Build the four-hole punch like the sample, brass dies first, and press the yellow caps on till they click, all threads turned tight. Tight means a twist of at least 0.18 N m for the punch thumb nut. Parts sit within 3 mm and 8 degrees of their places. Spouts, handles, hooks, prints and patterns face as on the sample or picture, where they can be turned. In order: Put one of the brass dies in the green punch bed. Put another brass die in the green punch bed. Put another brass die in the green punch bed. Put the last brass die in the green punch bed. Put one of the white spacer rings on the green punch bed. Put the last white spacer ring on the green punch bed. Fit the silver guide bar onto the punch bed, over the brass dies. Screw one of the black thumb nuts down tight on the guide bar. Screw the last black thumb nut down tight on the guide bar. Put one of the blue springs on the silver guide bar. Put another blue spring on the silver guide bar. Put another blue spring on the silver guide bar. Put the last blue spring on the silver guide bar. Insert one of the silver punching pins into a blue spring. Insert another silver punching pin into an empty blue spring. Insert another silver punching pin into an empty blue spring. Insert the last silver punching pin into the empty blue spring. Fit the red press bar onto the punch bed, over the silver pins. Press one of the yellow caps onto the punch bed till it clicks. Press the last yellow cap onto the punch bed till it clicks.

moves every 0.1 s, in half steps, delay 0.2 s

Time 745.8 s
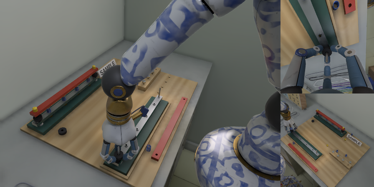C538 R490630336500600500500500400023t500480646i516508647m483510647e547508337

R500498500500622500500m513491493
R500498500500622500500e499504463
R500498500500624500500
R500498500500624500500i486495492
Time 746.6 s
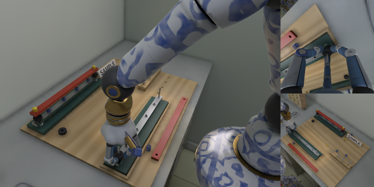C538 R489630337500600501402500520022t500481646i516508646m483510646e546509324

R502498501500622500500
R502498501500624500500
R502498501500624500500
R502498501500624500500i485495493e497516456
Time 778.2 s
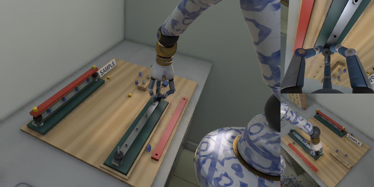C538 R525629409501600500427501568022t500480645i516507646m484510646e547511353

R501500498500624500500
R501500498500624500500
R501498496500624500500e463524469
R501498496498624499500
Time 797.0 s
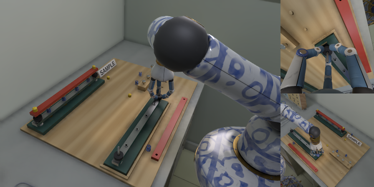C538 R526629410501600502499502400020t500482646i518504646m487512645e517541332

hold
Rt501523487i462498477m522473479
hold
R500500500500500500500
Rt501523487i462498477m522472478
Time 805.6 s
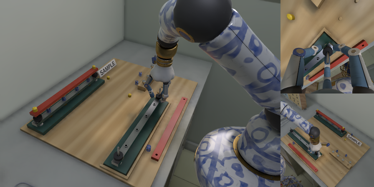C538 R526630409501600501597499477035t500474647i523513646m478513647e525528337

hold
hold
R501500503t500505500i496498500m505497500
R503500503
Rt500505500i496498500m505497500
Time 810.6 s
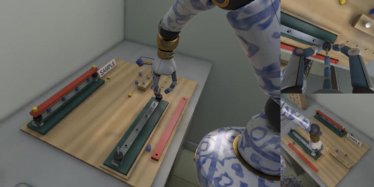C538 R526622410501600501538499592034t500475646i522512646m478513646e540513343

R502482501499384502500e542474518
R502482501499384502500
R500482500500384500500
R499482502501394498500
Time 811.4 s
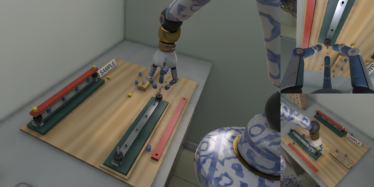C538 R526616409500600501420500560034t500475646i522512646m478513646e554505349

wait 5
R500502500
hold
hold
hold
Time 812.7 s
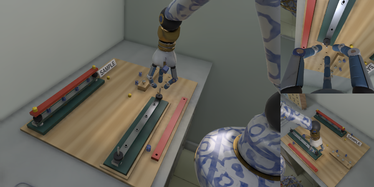C538 R524615413500600501416500554031t500477646i520511646m480512646e552507351

R468512607500432500500t500502500i497498499m503498499
R467518609500430500500t500509496i488493494m512493494
R467522609502430501500t500501499i498499499m502498499
R467524609501430503500t500507497i491495496m509494496
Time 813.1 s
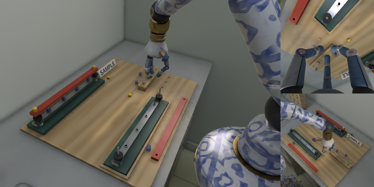C538 R518617434501600499401501512018t500482645i514508644m486508645e545517368

R468526606501434503500t500497503i505503504m495503504
R469528597501438503500t500501500i498499500m502499500
R473530582503444503500t500495502i506503503m494504503
R479528565503456503500
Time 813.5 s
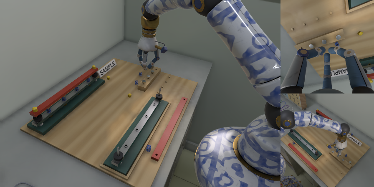C538 R511623456501600499406501465013t500484645i512507645m488507645e543534386

R485522544504474501500
R493518525502488501500t500499501
R496512511
hold
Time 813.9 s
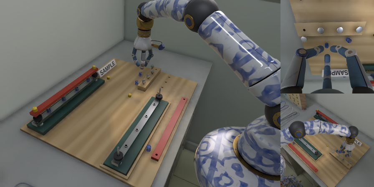C538 R508628466501600500416501445021t500481646i516509646m484509646e543546395

hold
hold
hold
hold
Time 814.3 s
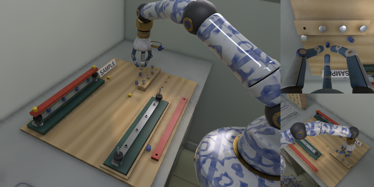C538 R507629466500600500416500445021t500481647i516509646m484509646e543546396

hold
R498510499
R498524499
R498536499
R499540497
R499534497
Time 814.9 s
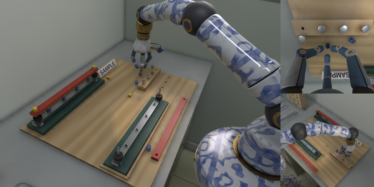C538 R507633466500600500416500445021t500481647i516509646m484509646e543548396

R500524500e490512498
R500512500e493508497
hold
hold
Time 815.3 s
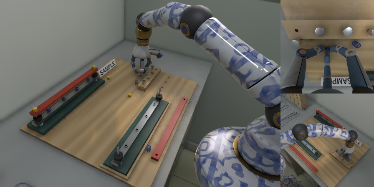C538 R507639466501600500416500445021t500481647i516509646m484509646e541551396

hold
Rt500503500i498499500m502499500
Rt500505500i496498500m504498500
Rt500505500
Rt500505500i496498500m504497500
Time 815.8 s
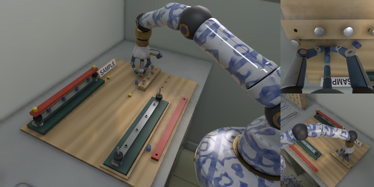C538 R507639466500600500416500445017t500483647i515508646m485509647e541551396

Rt500505500i496498500m504497500
Rt500501500i499500500m501499500
Rt500504498i496497497m505497497
Rt500505496i493496495m508496495
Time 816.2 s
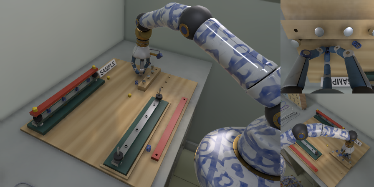C538 R507639466500600500416500445012t500487648i512507647m488507648e541550396

Ri494496496m507496496
hold
Rt500505498m506497497
hold
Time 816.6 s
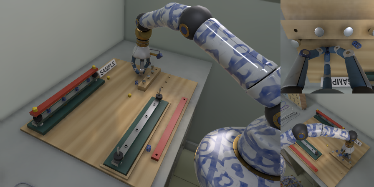C538 R507639466500600500416500445010t500487646i511507646m489506646e541551396

hold
R501478498
R500458489
R504450456501500503500
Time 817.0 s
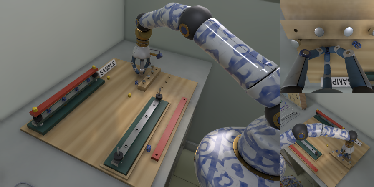C538 R507637466500600500416500445010t500487646i512507646m489507646e542550396

R506454423502500505500
R506462400504498506500
R505472393502498505500
R505480391502500505500
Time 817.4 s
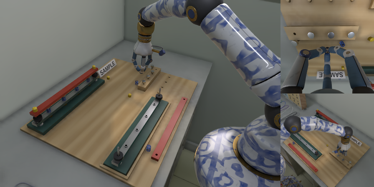C538 R508628452497600502417499445010t500487646i512507646m489507646e543531384

R505484391502500505500
R507488391500500504500
R507492391500500504500e525446430
R505494391502500505500e526452431
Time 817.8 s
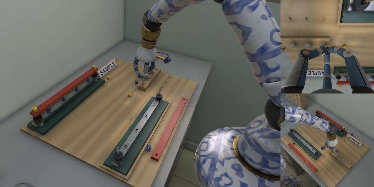C538 R509625430493600505417497445010t500487646i512507646m489507646e548516369

R505494391502500505500e531456435
R507496391500500504500
R507500391500500504500
R506502395502500505500
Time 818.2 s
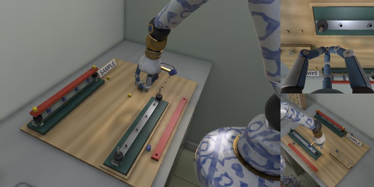C538 R511623407488599507417494445010t500487646i512507646m489507646e555506355

R505504403502500505500
R505508419500500504500
R503510437
R501512458499498502500
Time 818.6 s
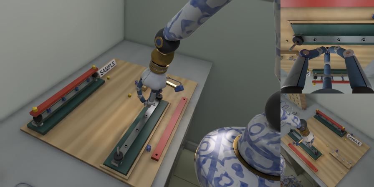C538 R512624387484598509417492445010t500487646i512507646m489507646e562501346

R501510475
R502508488
hold
hold
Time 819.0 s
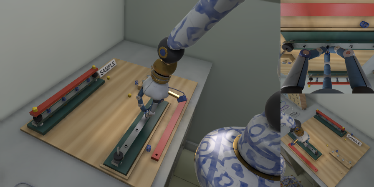C538 R512626381483598509418491444010t500487646i512507646m489507646e563500344

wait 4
R500500500
R503504499i495496498m507497496
R503506499
R503506499
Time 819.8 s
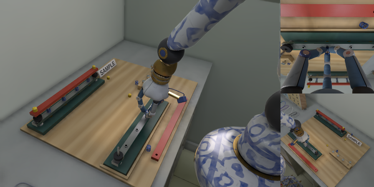C538 R512627381483598509418491444010t500487646i512507646m489507646e563501344

R500504500
hold
R497500501
hold
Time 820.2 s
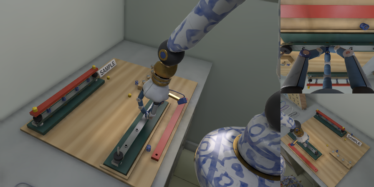C538 R512628381483598509418491444010t500487646i512506646m489507646e562501345

hold
R500502500
R500504500
R500504500i493497496m505496497
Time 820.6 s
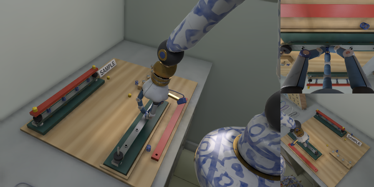C538 R512628381483598509418491444010t500487646i512506646m489507646e562501345

hold
hold
Rt500504499i496498498m504498498
Rt500501499i499499499m502499499
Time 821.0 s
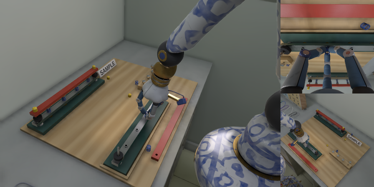C538 R512628381483598509418491444010t500487646i511506646m489506646e561501345

Rt500499500i501500500m500501500
R500500500t500499500i501500500m499501500
Rt500498500i502501500m498501500
Rt500498500i502501500m498501500
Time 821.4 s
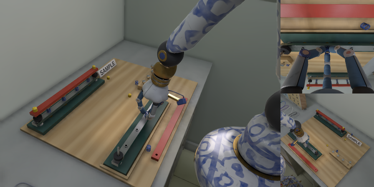C538 R512628381483598509418491444013t500486647i513507646m488507646e561501345

Rt500495500i504503500m496502500
Rt500495500m496502500
hold
hold
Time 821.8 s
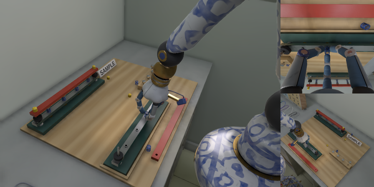C538 R512628381483598509418491444021t500481647i516509646m484509646e561501345

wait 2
R500496500
R500480500
R501464498
R501462485497490497500
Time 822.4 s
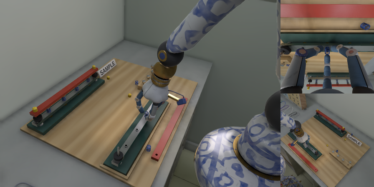C538 R512628381484598509418491444024t500480647i517510646m483510646e562501344

R502474473495478492500
R501486470494470489500
R501492470494468489500
R501498470492468488500
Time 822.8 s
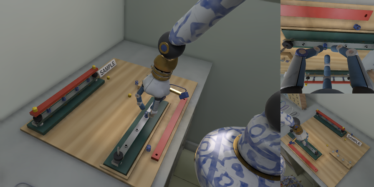C538 R512621377486599505423493436024t500480647i517510646m483510646e567499342

R499500470492468488500
R499502468492466488500
R501502468492468488500
R501504470492468488500
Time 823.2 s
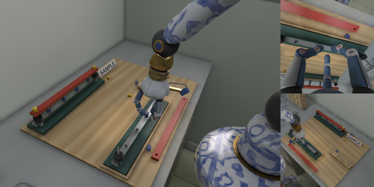C538 R513621371494600497440495420024t500480647i517510646m483510646e565500343

R501504470492468488500
R499504470492466488500
R501506468492466488500e477510493
R499508470491468490500e475510493
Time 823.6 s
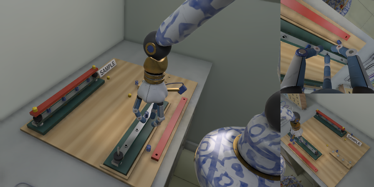C538 R513622364504600492459494409024t500480647i517510646m483510646e561501343

R501508470492468488500
R501510470492468488500
R501512470492468488500
R500514472492468488500
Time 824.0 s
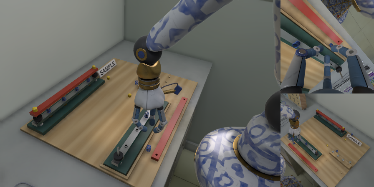C538 R514623358515598488482491402024t500480647i517510646m483510646e556503342

R499516474493470491500
R500516478496480494500
R501516487499492497500
R500510494
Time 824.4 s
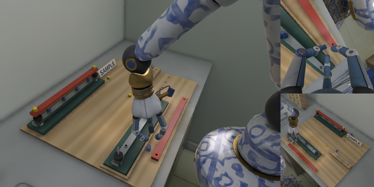C538 R514627352525596487503486401024t500480647i517510646m483510646e550506341

R501504498
hold
hold
hold
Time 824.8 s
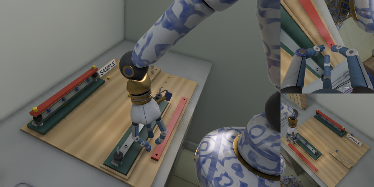C538 R514628350526596488504486401024t500480647i517510646m483510646e549507341

hold
hold
R486488503
R469478508
R442476517
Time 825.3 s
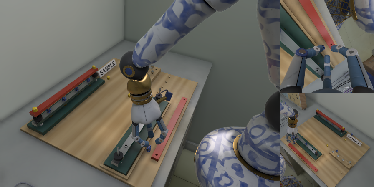C538 R513627351526596488504486401024t500480647i517510646m483510646e549507341

R419484522
R408494523498498499500
R415504521
R431512519
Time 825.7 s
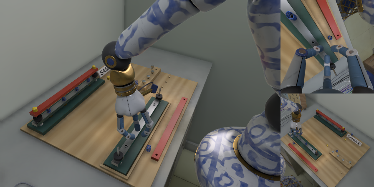C538 R498624354527596487505486401024t500480647i517510646m483510646e542512343

R447518516
R467518509
R483516504
R493510502
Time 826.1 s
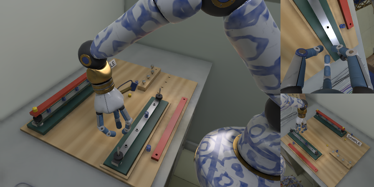C538 R486627358527595487505485401024t500480647i517510646m483510646e533520346

hold
R500500500
hold
hold
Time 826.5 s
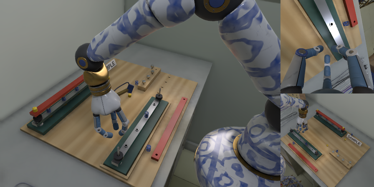C538 R485629358527596487505485401024t500480647i517510646m483510646e532521346

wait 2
R514488497501500503500
R531476492503500503500
R561474487505500508500e556446476
R584482483506500511500
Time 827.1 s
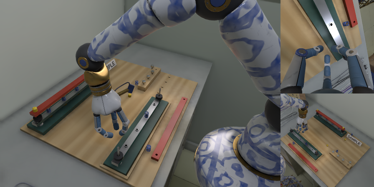C538 R487627357525596488505486401024t500480647i517510646m483510646e536517345

R593492480506500513500
R586502482506500513500
R570510486505500510500
R554514488504500506500
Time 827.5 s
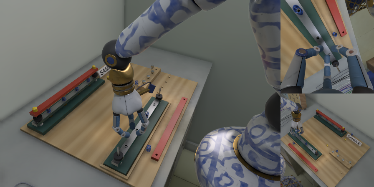C538 R503624354517598492506491401024t500480647i517510646m483510646e551505341

R533516491503500503500
R517516496
hold
R502504501
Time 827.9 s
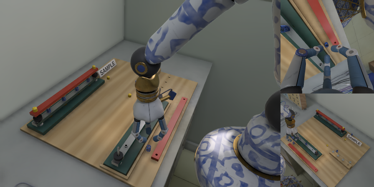C538 R513627352512599494506494400024t500480647i517510646m483510646e557503340

hold
R500500500
hold
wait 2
R501510496497500492500
